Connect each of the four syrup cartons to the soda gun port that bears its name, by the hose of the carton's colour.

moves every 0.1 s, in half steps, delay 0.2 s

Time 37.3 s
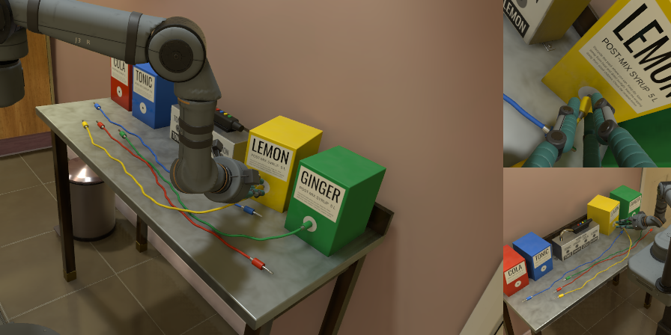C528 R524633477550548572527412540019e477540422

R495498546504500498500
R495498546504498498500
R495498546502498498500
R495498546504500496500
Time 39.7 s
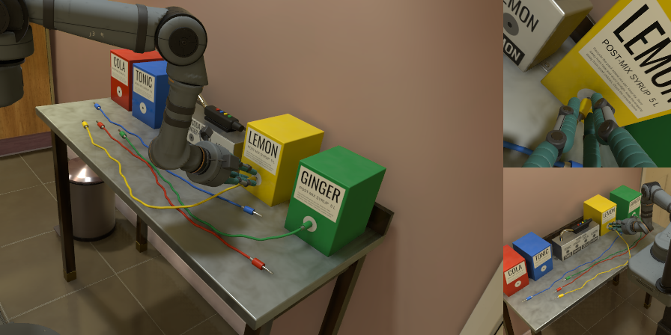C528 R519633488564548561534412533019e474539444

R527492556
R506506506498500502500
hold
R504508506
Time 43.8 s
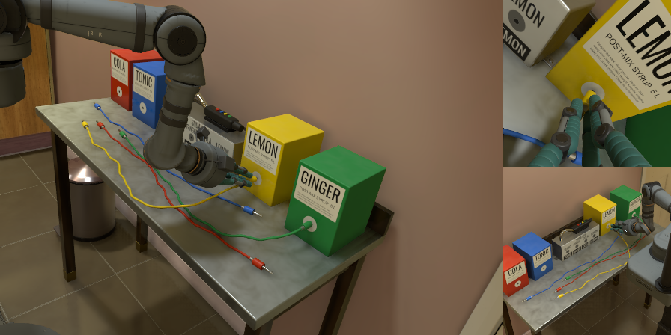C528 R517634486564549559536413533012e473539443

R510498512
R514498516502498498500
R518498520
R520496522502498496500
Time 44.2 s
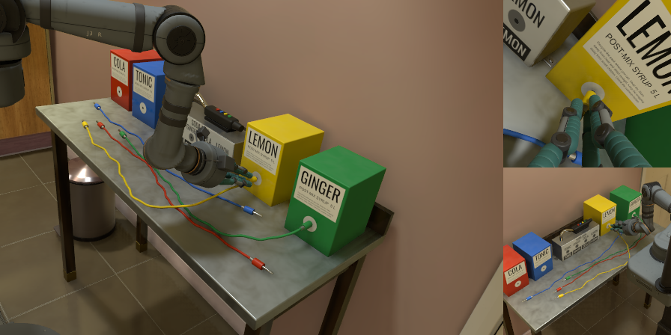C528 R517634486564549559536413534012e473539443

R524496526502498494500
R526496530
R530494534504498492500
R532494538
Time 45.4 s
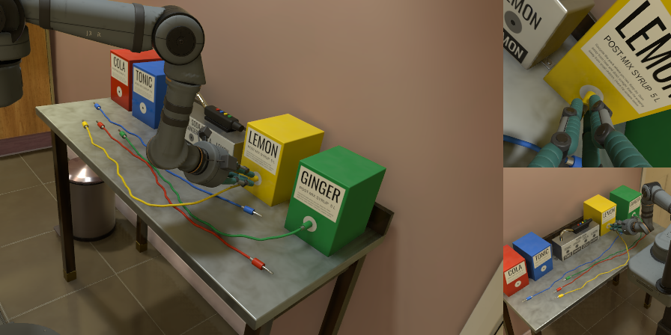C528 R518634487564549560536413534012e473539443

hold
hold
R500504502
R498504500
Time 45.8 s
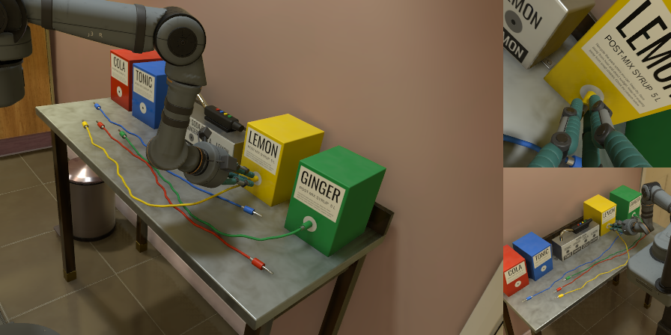C528 R518634487564549560536413533012e473539443

R496504496
R494502494
hold
hold
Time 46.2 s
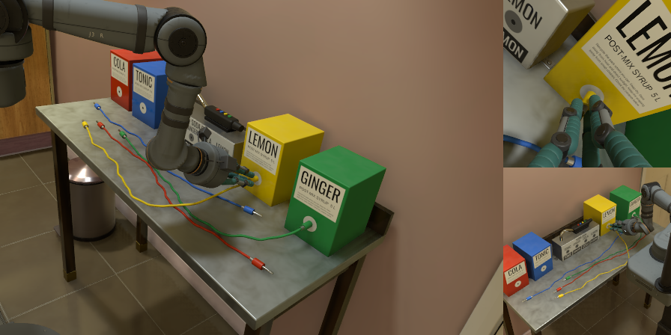C528 R518634487564548560535412533012e473539443

R498498498500500500500
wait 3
R500500500
hold
hold
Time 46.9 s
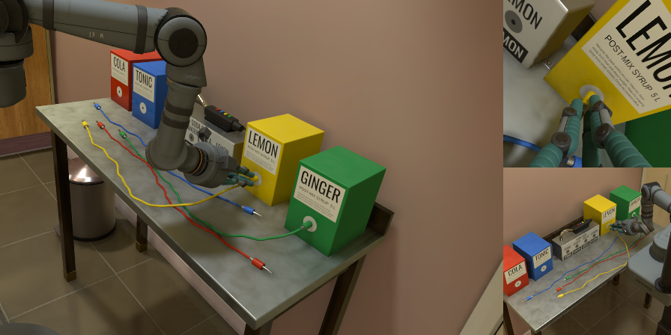C528 R518634487564548560535412533012e473539443

hold
R500500500500500500516
hold
hold
R500500500
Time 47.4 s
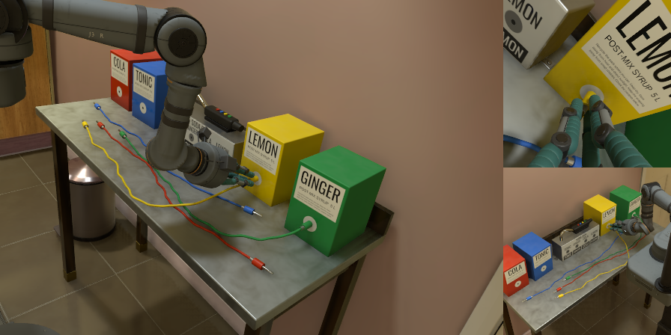C528 R518634487564548560535412533012e473539443

R500500500500500500509
R490492492
R478480482498500502500
R462460482494496506500
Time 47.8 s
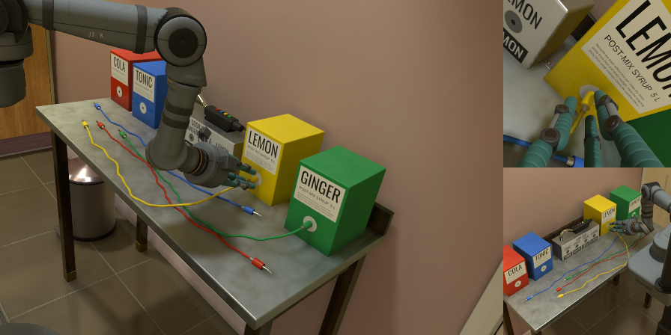C528 R518634487564548560535412533034e473539443

R448438493490492510500
R434430509488484512500
R424434531490474510500
R417448545492468508500
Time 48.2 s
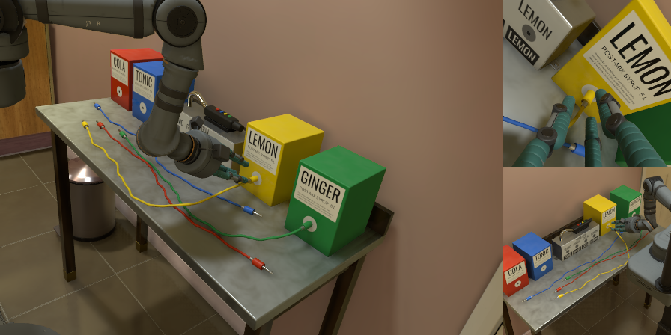C528 R508623484559555559538416539034e471522442

R411462553492466508500
R407474557492466506500
R405484559492464504500
R405490559494464502500
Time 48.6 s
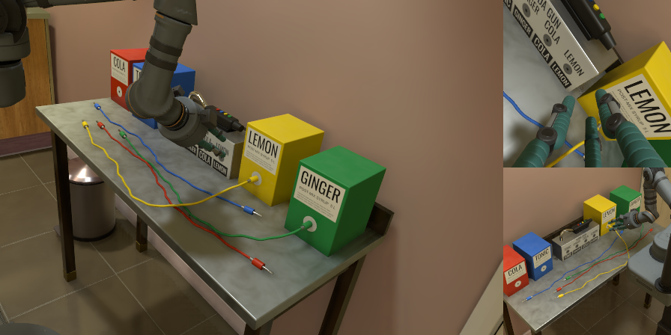C528 R492614491543562566534421551034e467510445

R405494559496466502500e463482544
R405496559496466502500e459486544
R405496557498466502500e456488541
R403498557498466502500e456494543
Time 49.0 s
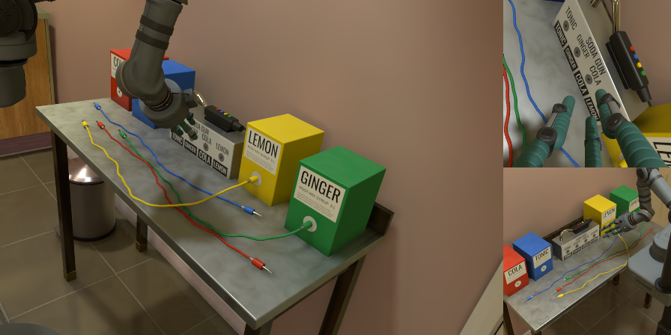C528 R472611504524566571521425562034e460504455

R405500555500466502500e463496544
R405500557500466500500
R407500557502466500500
R405502557504466502500
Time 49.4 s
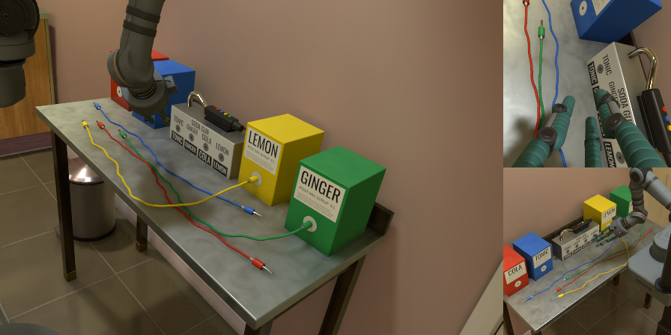C528 R451611516505567574505426567034e451502465

R405504555504466502500
R405508553506466502500
R405512553506466502500
R407516555508466502500
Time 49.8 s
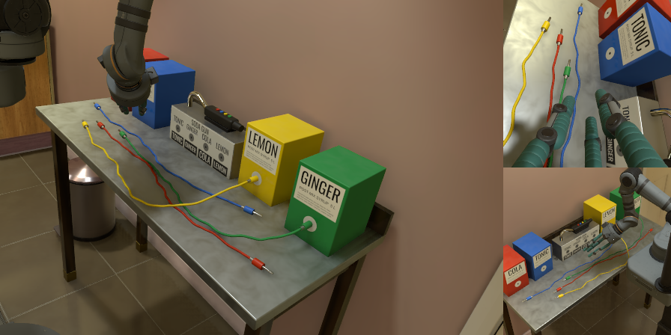C528 R430611528486566574488425565034e444504478

R409524553510468504500
R413538549510468506500
R421552545510468506500
R432564541512472508500
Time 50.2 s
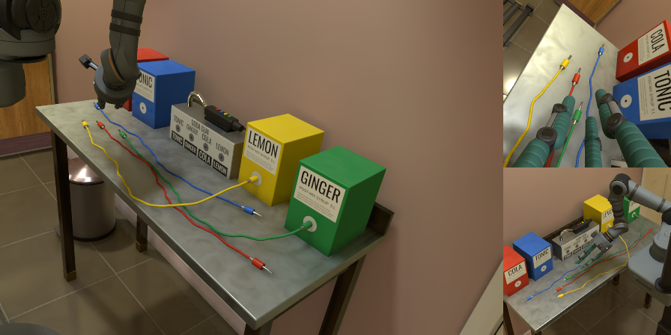C528 R410615540467561572474421555034e436511491

R444572539514480510500
R460566532512488508500
R474550526
R488530516
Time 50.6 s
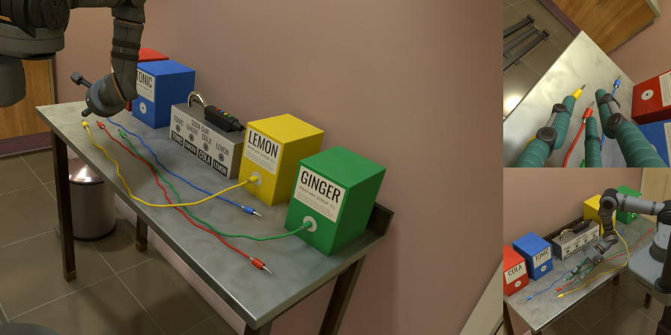C528 R394628549449552568469415542034e433531502

hold
hold
R502500500500500500500
hold
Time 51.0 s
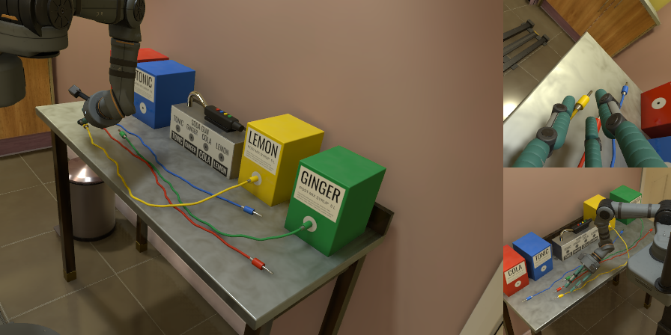C528 R390636553446549568470413539034e431540505

R500502504500502500500
R494510510500506500500
R488522520502512500500
R484528526502518502500
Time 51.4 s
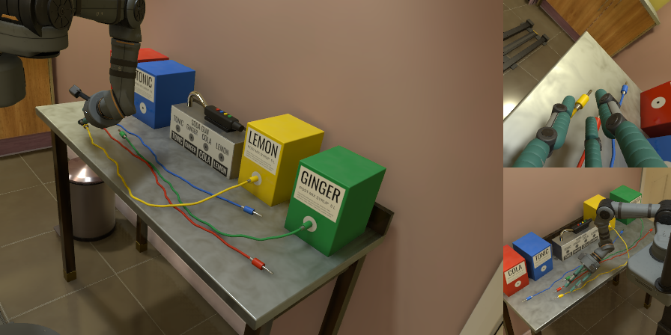C528 R390636553447549569470413539034e431540505

R486528528502518502500
R488526526
R492520522e480518498
R498514512
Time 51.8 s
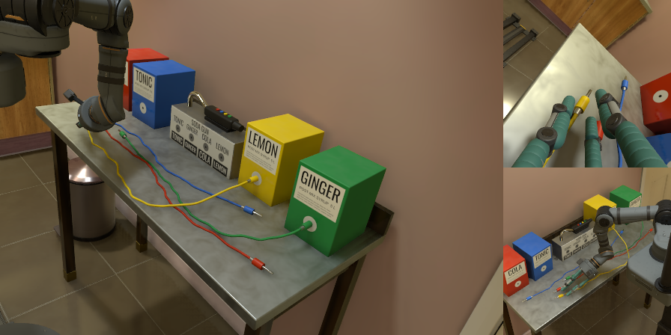C528 R387641559454548575475412541034e423547507

R500508502500502500476
R500506500
R500508500
hold
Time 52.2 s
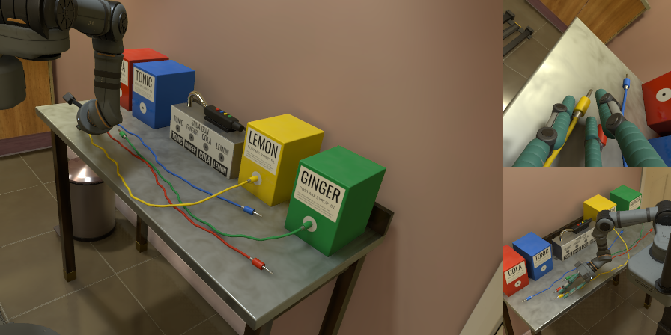C528 R386644561455548575476412541033e420550507

hold
hold
hold
hold
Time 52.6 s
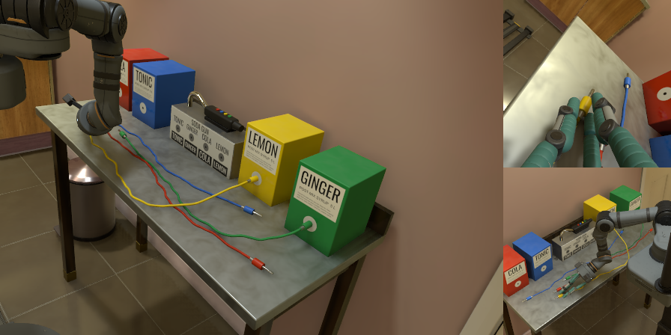C528 R386645562455548576476412541020e420551507

hold
R502484496498500498500
R506462492496502498500
R516434488494506496500
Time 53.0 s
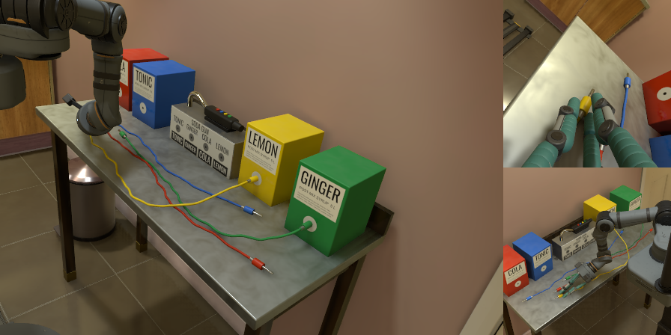C528 R386645561455548576476412541019e420549507

R528418480490512494500
R542414474488522494500
R552420467490528496500
R566432459492532498500
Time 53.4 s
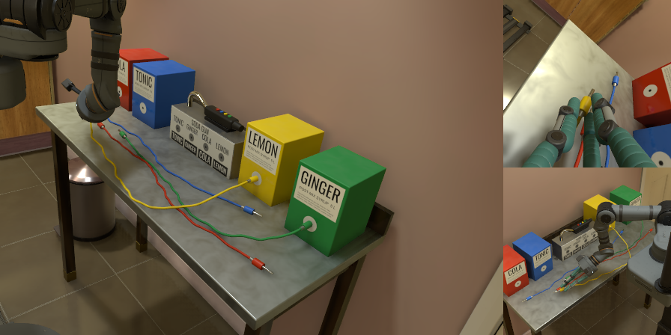C528 R390632558461553575475415547019e420534506

R577446453492536498500
R587462449494536498500
R591474445496536498500
R591486443496536500500
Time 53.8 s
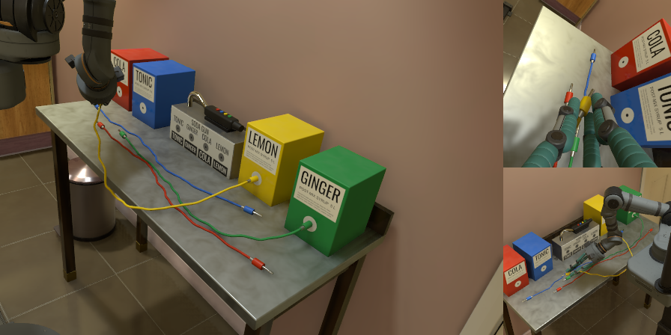C528 R403617550480560578486420558019e419514497

R593492443496536500500
R593496443498536500500
R593500443500536500500
R593502441500534500500
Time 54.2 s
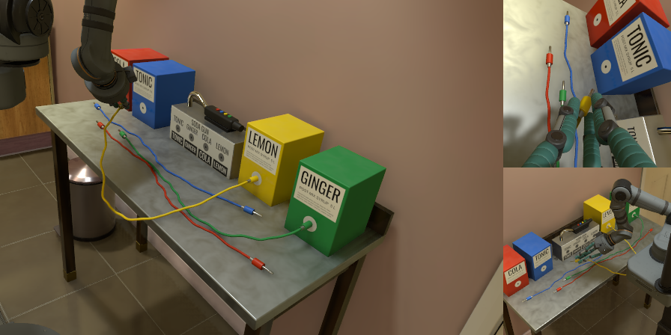C528 R423613537501562578501422562019e425509488

R593500441502534498500
R591502441502536498500
R591506441504536498500
R591510441504536498500
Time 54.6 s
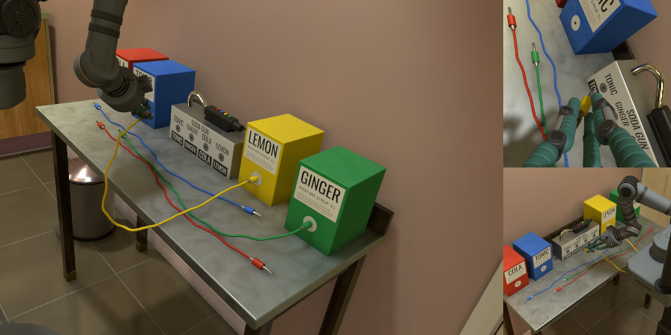C528 R446613523524562575519421559019e434510477

R591516441506536496500
R587526443506536494500
R581538447506534494500
R570546459508530494500
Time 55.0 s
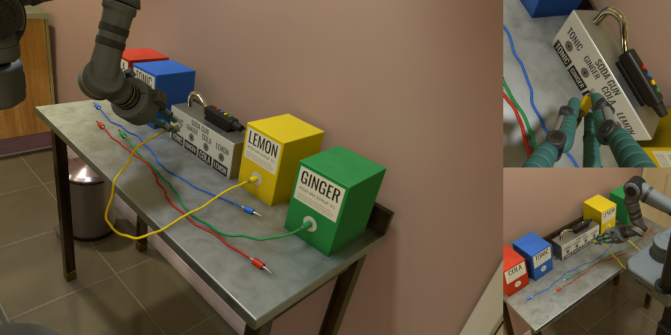C528 R463615512542559569531419550019e439514471

R558552471508524494500
R546552483506516492500
R538546496506510492500
R528536506
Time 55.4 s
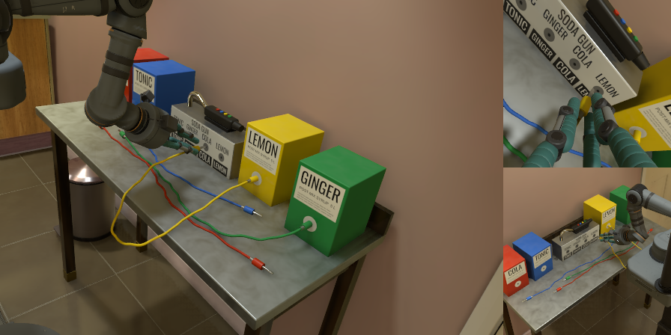C528 R479625503559553561537415537019e443528467

R520524512
R510512510
hold
hold
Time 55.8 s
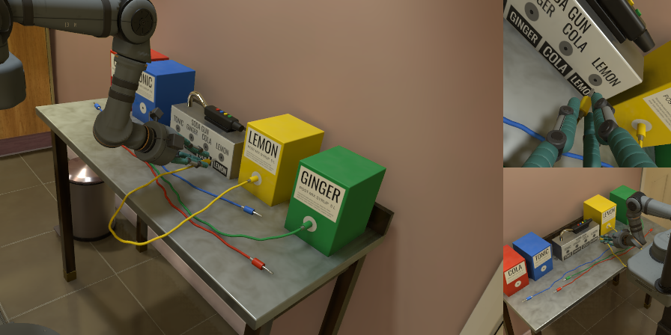C528 R486633504564549560536413533019e445539466

hold
hold
R500500502
R502500504
R504498508500500498500
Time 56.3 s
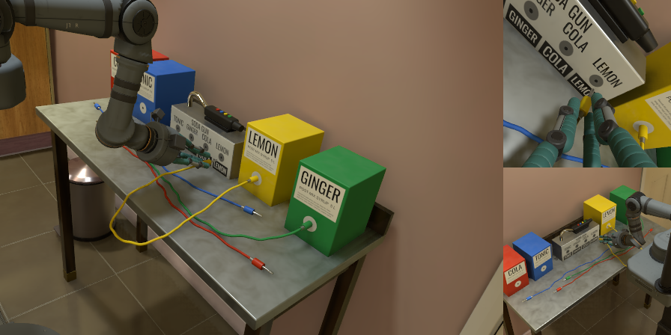C528 R486633504563549560536413534019e445539466

R506498510
R506500512
R506500510502502500500
R506498510
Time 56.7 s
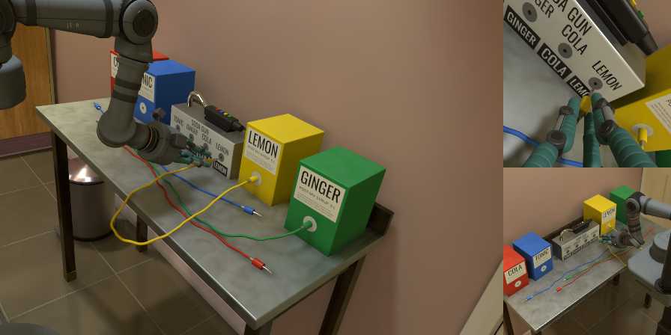C528 R487633505564548560535413534019e445539467

R506498508
R508500506
R508500506
R508500508
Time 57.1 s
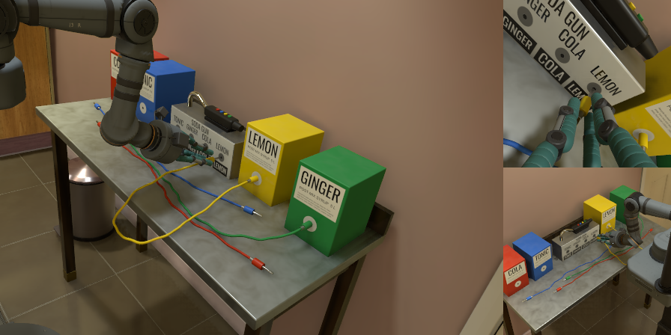C528 R488633507564548560535412532019e445539468

R508500508
R508500508
R508500508
R508498508
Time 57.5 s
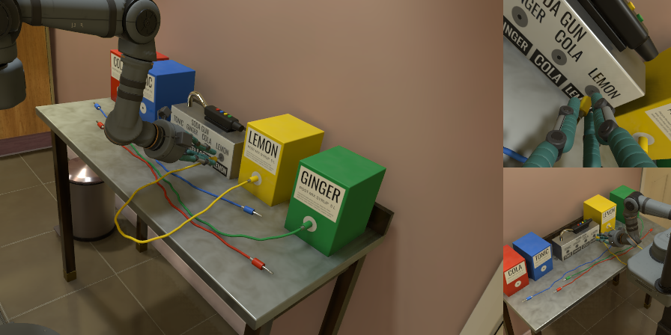C528 R490633509564548560535412532019e446539469

R510498510500500498500
R512498512
R510498512502500498500
R510496512504498498500
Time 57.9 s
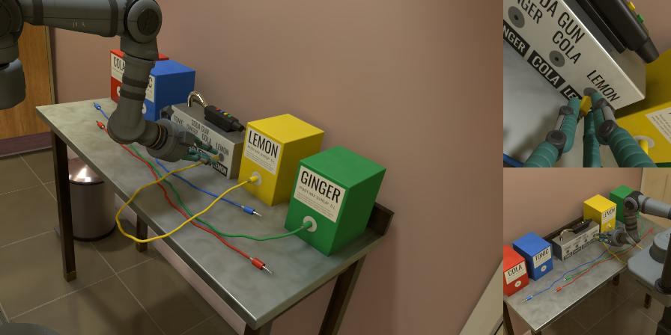C528 R491633510564548559535412533019e447539469

R512496516504498496500
R514496518
R516494520504500494500
R518494524
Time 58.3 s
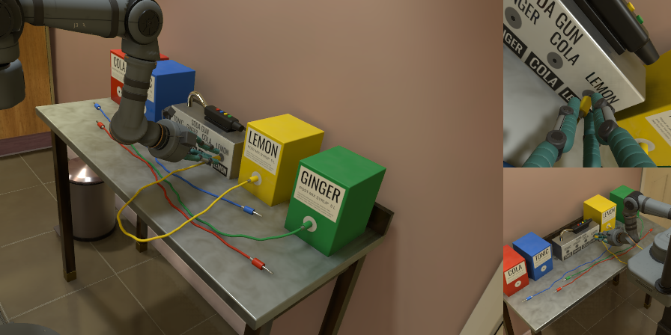C528 R492633511564548560535412532019e447539469

R518492522506498494500
R516492522
R516492524506498494500
R520490528
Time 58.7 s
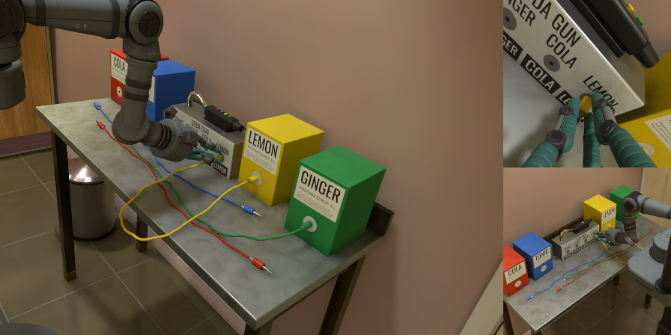C528 R494633512565547560534412532019e448540470

R522490532508498492500
R526490534
R528488538
R532488542508498492500
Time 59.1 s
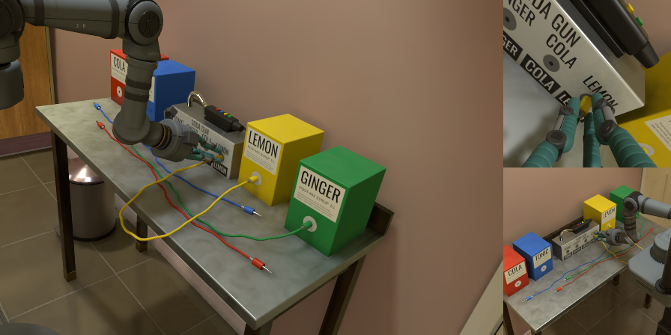C528 R494633512565546560534411532019e448540470

R535488546510498490500
R506506506500500500500
hold
R504506506500500500500
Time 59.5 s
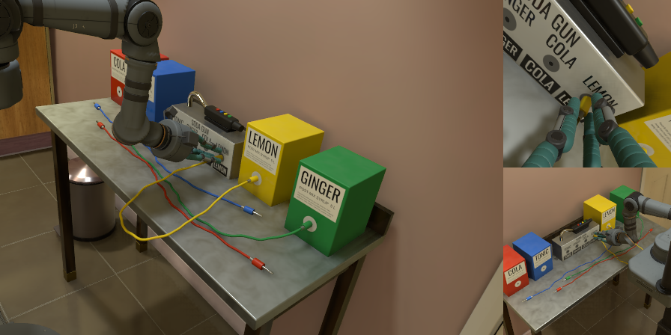C528 R494633512565546560534411532019e448540470

hold
hold
hold
R502504504
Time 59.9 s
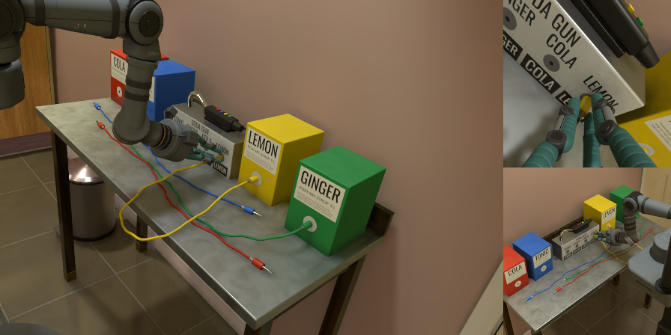C528 R494633512565547560534412532019e448540470

R500504502
R498504500
R496502498
hold
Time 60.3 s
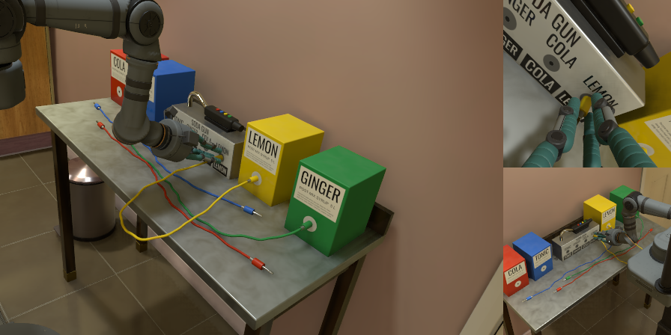C528 R494633512565547560534412532019e448540470

R496502496
hold
hold
hold
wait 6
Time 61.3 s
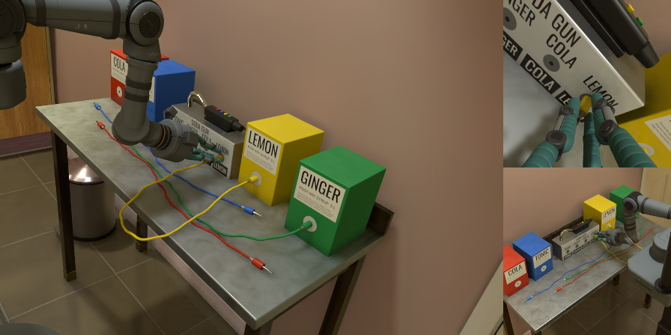C528 R494633512565546560534411532019e447540470

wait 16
R500500500500500500500
hold
hold
hold
R500500500500500500510
R500500500500500500509
hold
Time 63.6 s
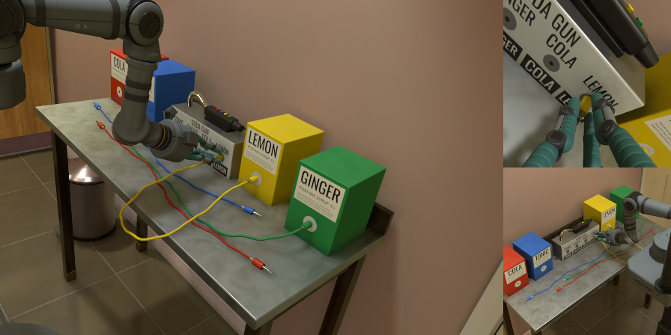C528 R494633512565546560534411532019e447540470

hold
R500500500500500500505
R490492492498500502500
R480480484496498506500
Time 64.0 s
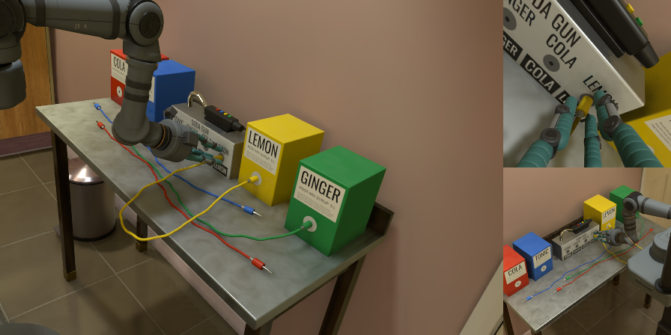C528 R494633512565546560534411532028e447540470

R468460484492492510500
R456444489488482512500
R452440499486474512500
R452444509488468510500
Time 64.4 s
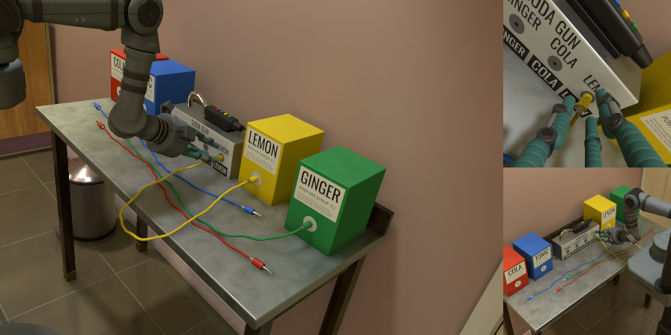C528 R488627510560552561537415537034e447527468

R450452519490464508500
R446460525492464506500
R440468533492464504500
R436476537494462502500
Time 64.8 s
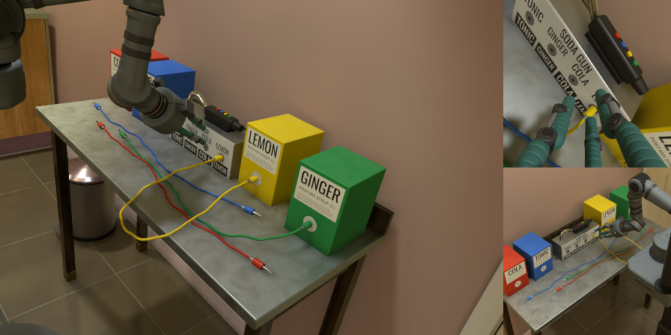C528 R479616511544561566533421551034e449513464

R434486539496462502500
R434494537496464502500
R434496537496464502500
R432498539498462502500
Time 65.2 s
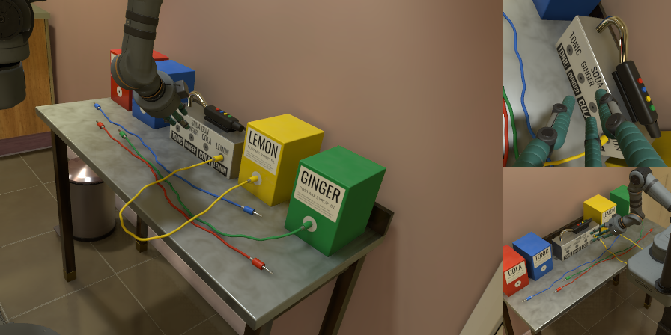C528 R464611519521565573517424563034e449504466

R432502539502462500500
R432504537502464500500
R434508535504464502500
R436516535506464502500
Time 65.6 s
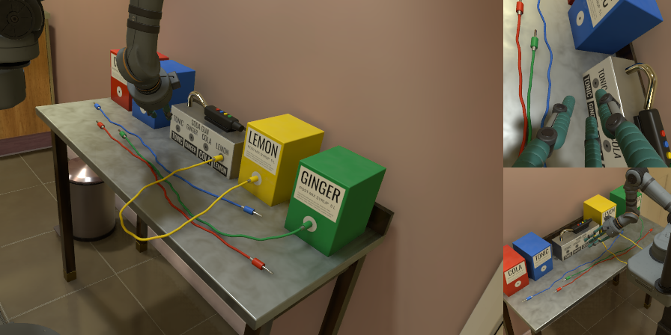C528 R451611526502566575501425566034e449503469

R440528533506464502500
R444538529508464502500
R452546525508464504500
R458552520510466504500
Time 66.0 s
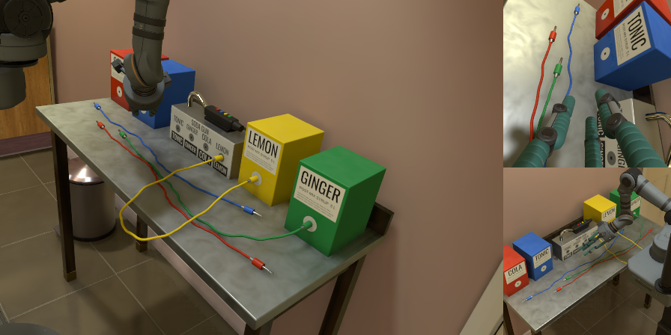C528 R437614534481563575485423561034e450509476

R464560522512468506500
R466566524514472508500
R472558522512480508500
R480542520510492506500
